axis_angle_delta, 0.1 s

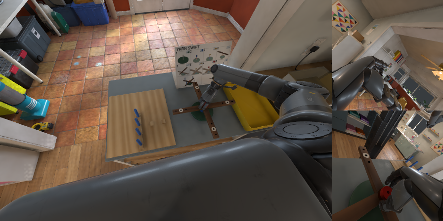R 452 -361 98, 1 2 -100, -54 84 1, 47, tips 17 15 123, 26 78 125, 6 78 125, -13 40 66. L 437 459 772, 99 -13 1, -13 -96 -24, 96, tips 17 13 122, 29 -106 123, 6 -107 125, -18 -107 121. Base. Head -13 62. Camera 114 -16 776, 46 -11 -88, -23 -97 0

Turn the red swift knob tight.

right position: 0.0 0.0 0.1; rotation: -0.10 0.02 0.99 10.1; gripper: 3.7; thumb: 0.0 0.5 0.0; index: 0.0 -0.5 0.0; middle: 0.0 -0.5 0.0; ring: 0.0 0.0 -0.1
left position: -0.1 0.1 0.0; rotation: -0.42 -0.87 -0.24 0.1
base: 0.0 0.0 0.0
